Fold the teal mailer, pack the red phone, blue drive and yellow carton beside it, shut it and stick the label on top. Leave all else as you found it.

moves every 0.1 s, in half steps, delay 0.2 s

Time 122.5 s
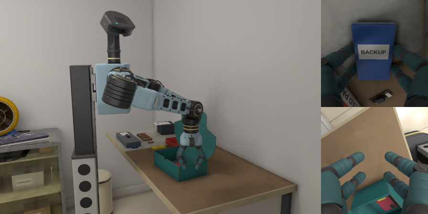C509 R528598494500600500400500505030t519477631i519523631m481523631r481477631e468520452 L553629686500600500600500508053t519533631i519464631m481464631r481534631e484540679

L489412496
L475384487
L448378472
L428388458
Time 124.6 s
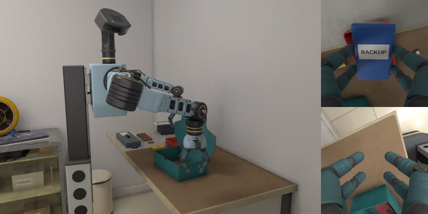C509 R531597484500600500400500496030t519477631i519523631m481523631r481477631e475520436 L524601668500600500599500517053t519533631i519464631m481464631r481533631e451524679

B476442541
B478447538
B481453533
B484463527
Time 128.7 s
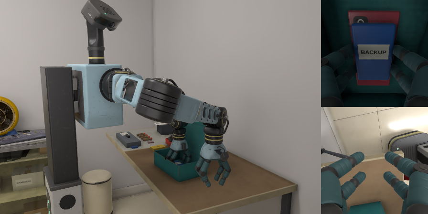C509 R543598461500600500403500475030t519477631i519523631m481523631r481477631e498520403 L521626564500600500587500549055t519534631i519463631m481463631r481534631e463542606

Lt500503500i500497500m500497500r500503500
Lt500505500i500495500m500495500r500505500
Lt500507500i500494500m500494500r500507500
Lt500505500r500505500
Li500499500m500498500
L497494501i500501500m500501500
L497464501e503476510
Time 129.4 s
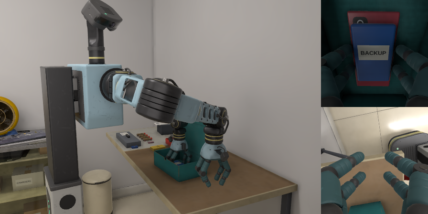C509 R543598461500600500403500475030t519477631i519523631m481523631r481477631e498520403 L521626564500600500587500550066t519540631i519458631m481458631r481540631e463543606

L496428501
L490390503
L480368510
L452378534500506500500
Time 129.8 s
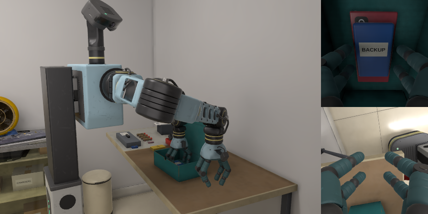C509 R543598461500600500403500475030t519477631i519523631m481523631r481477631e498520403 L521622565500600500587500550066t519541631i519458631m481458631r481541631e463540607

L427404564500512500500
L416444592499532502500
L421472608499552502500
L428492617501566503500
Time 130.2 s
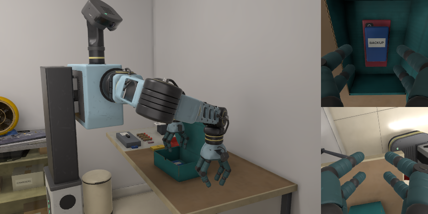C509 R543598461500600501403500475030t519477631i519523631m481523631r481477631e498520403 L516603569501600500588499547066t519541631i519458631m481459631r481541631e458530617

L432500618501572503500
L433502621501574503500
L433502621499576502500
L433502623500576500500
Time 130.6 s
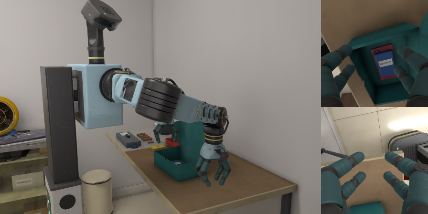C509 R543598461500600501403500475030t519477631i519523631m481523631r481477631e498520403 L504599587501600500599499517066t519541631i519458631m481459631r481541631e442526629

L435502622500576500500
L440504621502574501500e416482516
L451506619502574501500e434488509
L478510619502574501500e463494504
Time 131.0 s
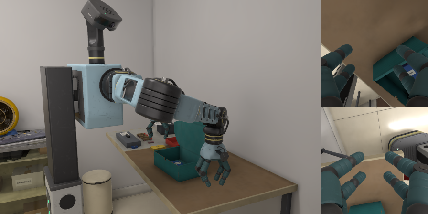C509 R543598461500600501403500475030t519477631i519523631m481523631r481477631e498520403 L494600607501600499597499474066t519541631i519458631m481459631r481541631e425524635

L504512618502576501500e496498501
L528514615502574501500
L540514607502568501500
L540512588503556499500
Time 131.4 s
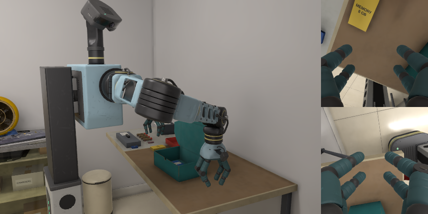C509 R543598461500600500403500475030t519477631i519523631m481523631r481477631e498521403 L490601627500600499578500437066t519541631i519458631m481459631r481541631e417523636

L532510566501542498500
L520506541501526498500
hold
L502500505503506499500
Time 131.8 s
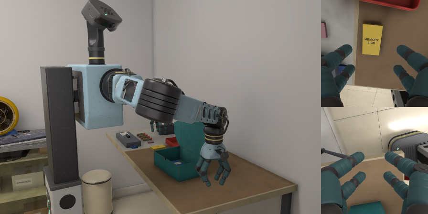C509 R543598461500600500403500475030t519477631i519523631m481523631r481477631e498521402 L496604643500600499552500415066t519541631i519458631m481459631r481541631e424524635

hold
hold
hold
L491534495
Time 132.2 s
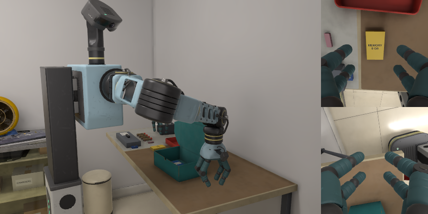C509 R543598461500600500403500475030t519477631i519523631m481523631r481477631e498521402 L498604645500600500547500412066t519541631i519458631m481459631r481541631e425525635

L482570490
L477606486
L477620486
L482610490
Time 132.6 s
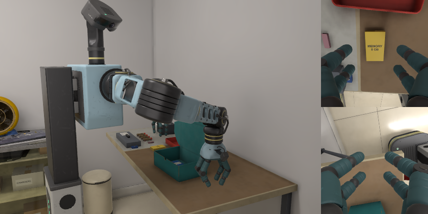C509 R543598461500600500403500475030t519477631i519523631m481523631r481477631e498521402 L497608645500600500547500412066t519541631i519458631m481459631r481541631e426526634

L487586494
L492552497
hold
hold
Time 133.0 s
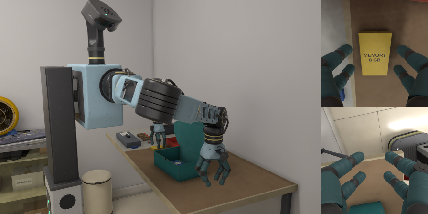C509 R543598461500600500403500475030t519477631i519523631m481523631r481477631e498521402 L494626643500600500547500412066t519541631i519458631m481459631r481541631e428534633

hold
hold
Lt500495500i500505500m500505500r500495500
hold
Lt500495500
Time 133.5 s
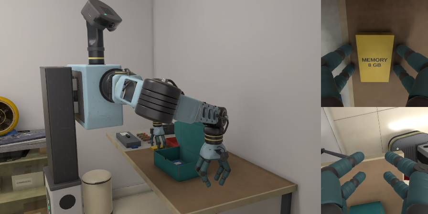C509 R543598461500600500403500475030t519477631i519523631m481523631r481477631e498521402 L494629643500600500547500412066t519541631i519458631m481459631r481541631e429535632

Lt500495500i500505500m500505500r500495500
Lt500495500i500505500m500505500r500495500
Lt500495500i500505500m500505500r500495500
Lt500495500i500505500m500505500r500495500
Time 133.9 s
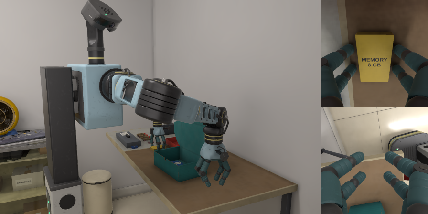C509 R543598461500600500403500475030t519477631i519523631m481523631r481477631e498521403 L494629643500600500547500412057t519535631i519462631m481462631r481538631e429535632

Lt500495500i500505500m500505500r500495500
Lt500495500i500505500m500505500r500495500
Lt500495500i500501500m500500501r500500501
Lt500498500i500503500m500503500r500497500
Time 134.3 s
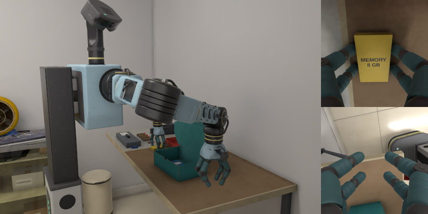C509 R543598461500600500403500475030t519477631i519523631m481523631r481477631e498521403 L494629643500600500547500412048t519530631i519466631m481466631r481534631e429535632

Lt500496499i500508499m500507499r500494499
hold
Lt500495499i500509499m500508499r500494499
Li500508499m500506499
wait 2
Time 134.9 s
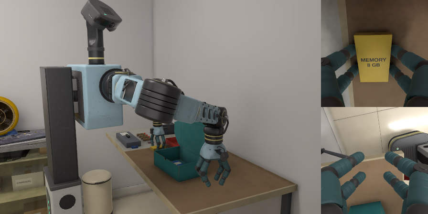C509 R543598461500600500403500475030t519477631i519523631m481523631r481477631e498521403 L494629643500600500547500412046t519529631i519467631m481468631r481531631e429535632

L498480499
L498452499
L498410499
L496380494500498500500
L489374477500486500500
L481384456499472502500e458452511
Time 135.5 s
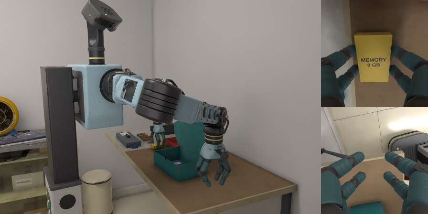C509 R543598461500600500403500475030t519477631i519523631m481523631r481477631e498521402 L494623643500600500547500412045t519529631i519467631m481468631r481531631e426532633

L471416429497454501500e461462508
L467444406497438501500
L474470392497430501500
L488482386499426502500
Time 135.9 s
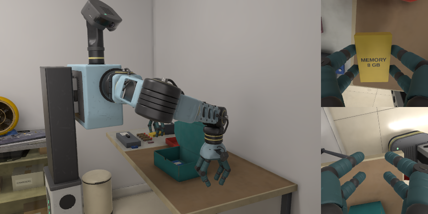C509 R543597461500600500403500475030t519477631i519523631m481523631r481477631e498520403 L491604637501600501558500418045t519529631i519467631m481468631r481531631e419524636

L514490384499424502500
L535494385498424499500
L550498386498424499500
L553500387498426499500
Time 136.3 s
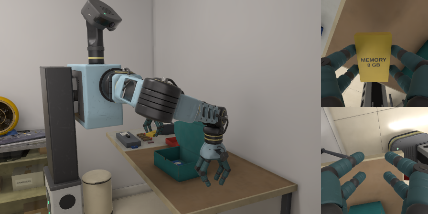C509 R543597461500600500403500475030t519477631i519523631m481523631r481477631e498520403 L489600619500600500585500448045t519529631i519467631m481468631r481531631e418523636

L555500388498426499500e595506475
L553500387500424500500e595510469
L555500388500424500500e598508462
L556500386498424499500e596518453
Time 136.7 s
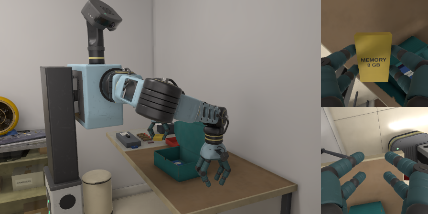C509 R543598461500600500403500475030t519477631i519523631m481523631r481477631e498520403 L497601601500600500599500488045t519529631i519467631m481468631r481531631e431525633

L560502387498426499500e595518446
L563506389499432497500
L576522395501452498500
L581544405
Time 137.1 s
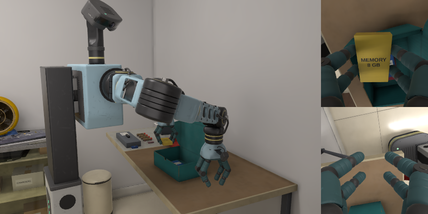C509 R543598461500600500403500475030t519477631i519523631m481523631r481477631e498520403 L507601582499600500595500530045t519529631i519467631m481468631r481531631e447527626

L566578436
L539602465499498497500
L514602490
L501584503
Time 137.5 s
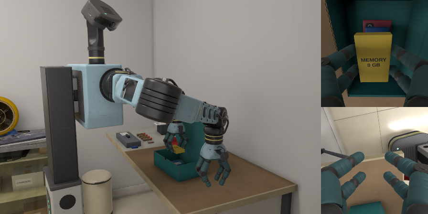C509 R543598461500600500403500475030t519477631i519523631m481523631r481477631e498520403 L519607566499600501587500549045t519529631i519467631m481468631r481531631e462532612

L496552505
L497526503
hold
hold
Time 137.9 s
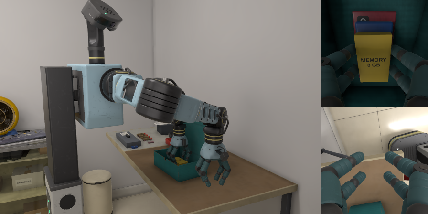C509 R543598461500600500403500475030t519477631i519523631m481523631r481477631e498520403 L521622564500600500587500550045t519529631i519467631m481468631r481531631e463540607

hold
hold
R495500532502496501500t500490500i500510500m500510500r500490500 Lt500498500i500504500m500503500r500498500
R492504567506494502500 L497496501t500501500i500499500m500499500r500501500
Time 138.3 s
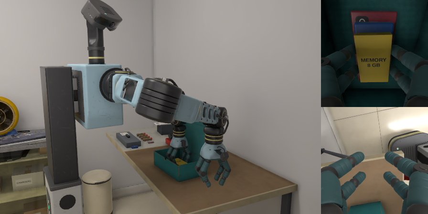C509 R543598461500600500403500475030t519477631i519523631m481523631r481477631e498520403 L521623564500600500587500549045t519529631i519468631m481468631r481531631e463540607

R489506606509490503500 L497468501t500502500i500498500m500498500r500502500
R487508631513486506500 L495432502t500504500i500496500m500496500r500504500
R484508645514484507500 L484394509i500496500m500496500r500504500
R482508650515484505500 L465376522498500499500t500504500i500497500m500497500r500503500
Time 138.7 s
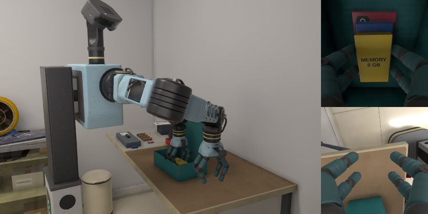C509 R543599472499600503404500471048t519468631i519532631m481532631r481468631e504521406 L521620564500600500587500549049t519531631i519466631m481467631r481532631e463540607

R482508652515484505500 L442380546492496491500i500499500m500499500
R481508654515484505500e583510602 L422394573481494481500i500501500
R481508654515484505500e576510613 L418402597466488463500i500501500
R483508655515486505500e566512617 L423402609452484448500
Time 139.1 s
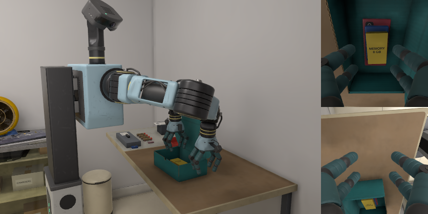C509 R541600496494599511407499463049t519467631i519533631m481533631r481468631e520522419 L516601568503600498586498550055t519535631i519463631m481464631r481535631e459531616

R483506649515486505500e552516613 L429400615443482438500
R483506636515486505500e540518607 L438402612437480432500
R488506610513488505500e528516592 L470408602436478427500
R491504583 L509418592435476425500
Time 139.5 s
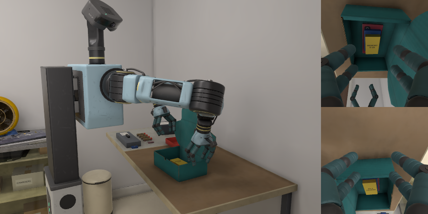C509 R539602521490598517411499455049t519467631i519533631m481533631r481467631e532524437 L505586585532591473580490559055t519535631i519464631m481464631r481535631e426527634

R496502549508496501500 L557434574437476426500
R500502523 L591450563440476429500
L596466548450476441500
L579480535463480454500
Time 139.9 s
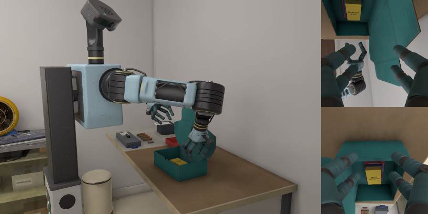C509 R538603535487597522413500451049t519467631i519533631m481533631r481467631e536526450 L508572598566556449568486572055t519535631i519464631m481464631r481535631e398525635

R499498497500500500500 L548488521478486471500
L522494510
hold
hold
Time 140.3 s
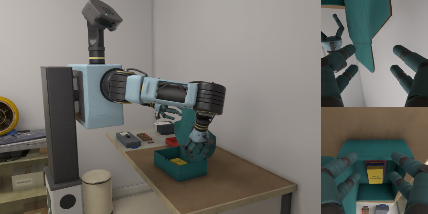C509 R538603536487597522413500450049t519467631i519533631m481533631r481467631e536527450 L521568603580528448557487581055t519535631i519464631m481464631r481535631e402534634

L500500500
hold
R499514497 Lt500488500i500512500m500512500r500488500
R501538498
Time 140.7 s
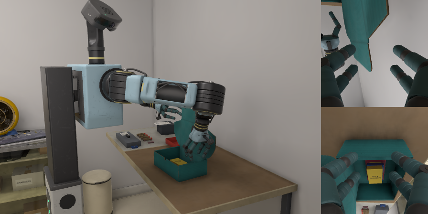C509 R538603535487597522413500450049t519467631i519533631m481533631r481467631e536527450 L521568603581526448556487582055t519535631i519464631m481464631r481535631e402535634

R501554496 Lt500488500i500512500m500512500r500488500
R501554498 Lt500496500i500508500m500508500r500492500
R501540498 L501498498t500496499i500506499m500505499r500495499
R501522498 Lt500496500i500504500m500504500r500496500
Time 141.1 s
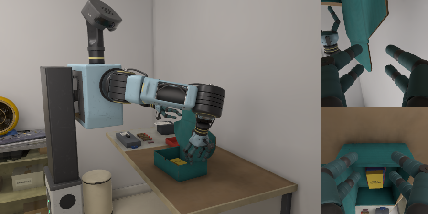C509 R538609535487597522413500450049t519467631i519533631m481533631r481467631e536529451 L521568604582526448556487582032t519523631i519475631m481475631r481524631e402535634

R499514496 Lt500499500i500501500m500501500r500500501
Rr500499501 Lt500497500i500506499m500505499r500495499
Rr500499501 L503502499t500498500i500503500m500503500r500498500
Rm500501501 Li500504499m500503499r500496499
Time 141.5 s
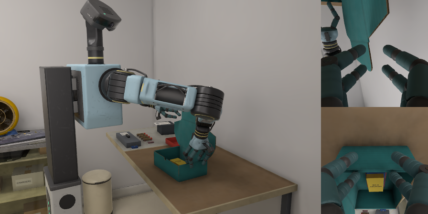C509 R538611535487596523413500450049t519467631i519533631m481533630r481467630e536531452 L521567603582526448556486582025t519520631i519479631m481479631r481521631e402535634

Li500500501m500501501r500499501
Rm500500502 L501498498500498500500t500498499i500504499m500503499r500496499
Rr500498501 L504500493t500501501i500499501m500498501r500501501
L512504483t500500501i500499500m500499500
L519508475m500499501r500502501
